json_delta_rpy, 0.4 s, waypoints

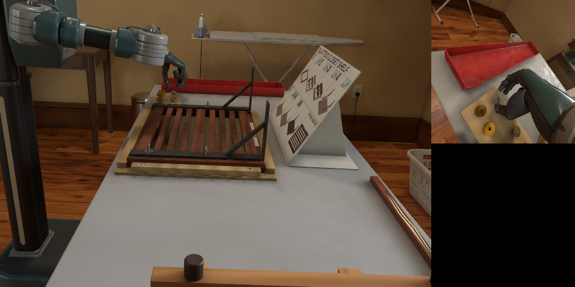R 432 259 53, 0 -1 -100, 87 50 -1, 29, tips 15 25 124, 23 68 125, 6 68 125, -10 40 66, -22 39 59. Base. Camera 581 -1365 464, 2 93 -38, 100 0 5

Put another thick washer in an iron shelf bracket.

{"arm": {"position": {"x": -0.5, "y": -2.4, "z": -27.1}, "rotation": {"roll": -0.1, "pitch": 0.0, "yaw": 0.0}, "grip": 0.19, "thumb": {"thumb_x": 0.0, "thumb_y": 4.9, "thumb_z": 0.0}, "index": {"index_x": 0.0, "index_y": -6.7, "index_z": 0.0}, "middle": {"middle_x": 0.0, "middle_y": -6.7, "middle_z": 0.0}, "ring": {"ring_x": -0.2, "ring_y": -0.9, "ring_z": -1.0}, "little": {"little_x": 0.1, "little_y": 0.0, "little_z": 0.0}}, "base": {"forward": 0.8, "left": -0.3, "turn_left": 0.0}}
